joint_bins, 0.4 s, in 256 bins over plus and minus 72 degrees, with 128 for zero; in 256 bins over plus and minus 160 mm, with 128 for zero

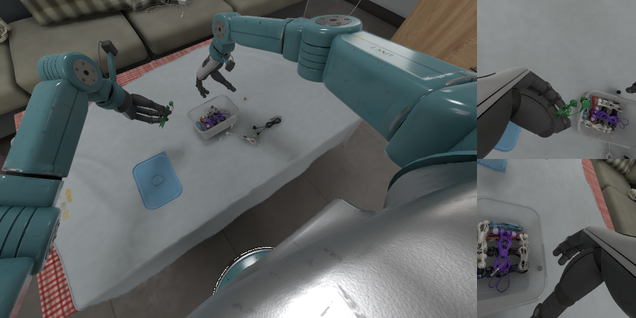R joints 101 27 -86 43 99 -57 -41, 749 -249 86, -13 -16 -98, 62 76 -21, 96, tips 14 -26 117, 21 90 127, 4 80 125. L joints 87 1 -48 59 53 -87 100, 690 -48 154, -25 -76 -60, -47 -44 76, 12, tips 15 -31 124, 21 -60 125, 4 -56 125. Torso joints 16. Camera 273 -35 566, 36 -25 -90, -56 -83 0

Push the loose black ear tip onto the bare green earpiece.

126 127 130 127 129 130 127 253 128 128 128 128 126 128 128 128 128 128 128 128 128 128 128 128 0 128 128 128 128 128 128 128 128 128 128
